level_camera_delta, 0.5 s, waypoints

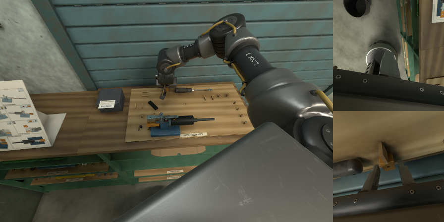R 0 559 624, 1 82 58, -100 0 1, 40. L -499 402 74, 0 100 0, 36 0 93, 0. Base. Head -30 52. Camera 594, 0 79 62, 100 0 0

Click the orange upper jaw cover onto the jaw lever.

R500505504500500500460 L500500499500500500501
